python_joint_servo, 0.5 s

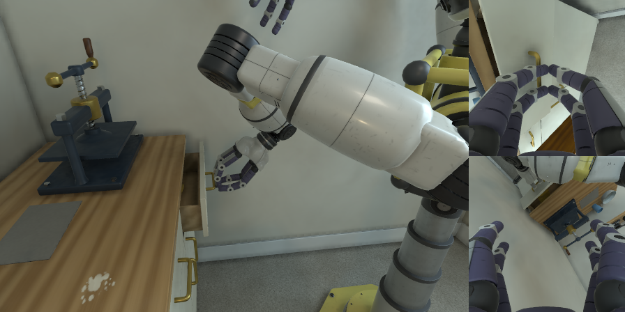R joints 159 10 -122 81 -27 60 136, 653 86 1360, 39 42 -82, -20 91 37, 202, tips 29 -117 235, 29 116 235, -29 116 235, -29 -116 235. L joints 112 13 -129 112 -113 89 -35, 722 246 742, 52 53 -68, -48 -47 -74, 0, tips 29 15 235, 29 -7 233, -29 -7 232, -29 14 236. Torso joints 482. Camera 82 948 1350, 56 -69 -46, -78 -62 -1
right.servo_j([2.770, 0.179, -2.137, 1.413, -0.479, 1.051, 2.380])
right.gripper.move(0.202)
right.move_thumb(0.029, -0.117, 0.235)
right.move_index(0.029, 0.116, 0.235)
right.move_middle(-0.029, 0.116, 0.235)
right.move_ring(-0.029, -0.116, 0.235)
left.servo_j([1.946, 0.223, -2.260, 1.949, -1.965, 1.546, -0.614])
left.gripper.move(0.000)
left.move_thumb(0.029, 0.015, 0.235)
left.move_index(0.029, -0.007, 0.233)
left.move_middle(-0.029, -0.007, 0.232)
left.move_ring(-0.029, 0.014, 0.236)
torso.move(0.482)

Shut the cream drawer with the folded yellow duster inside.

right.servo_j([2.768, 0.176, -2.137, 1.410, -0.479, 1.053, 2.379])
left.servo_j([1.902, 0.323, -2.240, 1.900, -2.060, 1.547, -0.718])
left.move_thumb(0.029, 0.012, 0.234)
left.move_index(0.029, -0.008, 0.233)
left.move_middle(-0.029, -0.009, 0.233)
left.move_ring(-0.029, 0.009, 0.233)
torso.move(0.483)
